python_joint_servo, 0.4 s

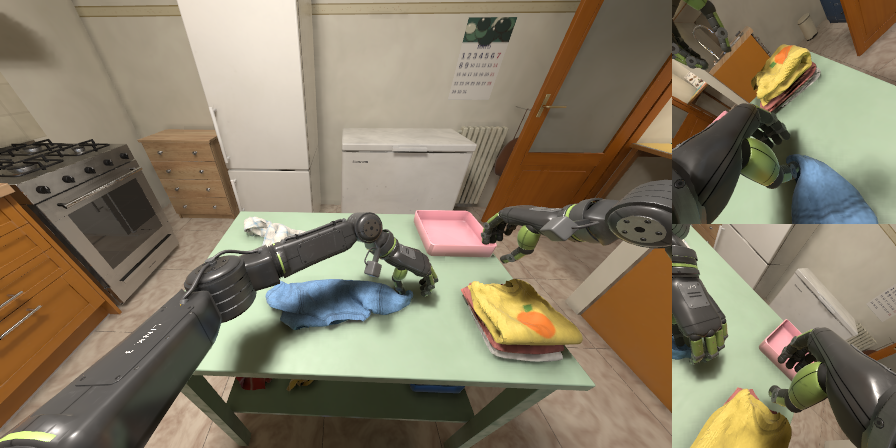R joints 73 81 -55 117 77 -64 24, 477 -336 985, 18 3 -98, 96 23 18, 35, tips 15 22 124, 21 72 125, 4 72 126, -12 72 122, -28 74 110. L joints 75 0 -77 63 102 -57 -44, 476 -186 841, -2 -18 -98, 11 98 -18, 35, tips 15 -22 124, 21 -71 125, 4 -72 125, -12 -72 122, -28 -74 109. Torso joints 322. Base. Camera 110 -1 1307, 81 2 -58, 2 -100 0
right.servo_j([1.277, 1.407, -0.967, 2.044, 1.339, -1.109, 0.423])
right.gripper.move(0.035)
right.move_thumb(0.015, 0.022, 0.124)
right.move_index(0.021, 0.072, 0.125)
right.move_middle(0.004, 0.072, 0.126)
right.move_ring(-0.012, 0.072, 0.122)
right.move_little(-0.028, 0.074, 0.110)
left.servo_j([1.307, -0.003, -1.351, 1.105, 1.772, -0.988, -0.765])
left.gripper.move(0.035)
left.move_thumb(0.015, -0.022, 0.124)
left.move_index(0.021, -0.071, 0.125)
left.move_middle(0.004, -0.072, 0.125)
left.move_ring(-0.012, -0.072, 0.122)
left.move_little(-0.028, -0.074, 0.109)
torso.move(0.322)
base.move(0.000, 0.000, 0.000)

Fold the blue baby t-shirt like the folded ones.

left.servo_j([1.319, -0.004, -1.353, 1.113, 1.765, -0.989, -0.740])
left.gripper.move(0.034)
left.move_thumb(0.015, -0.021, 0.124)
left.move_index(0.021, -0.072, 0.125)
left.move_middle(0.003, -0.072, 0.124)
left.move_ring(-0.013, -0.071, 0.122)
left.move_little(-0.028, -0.073, 0.109)
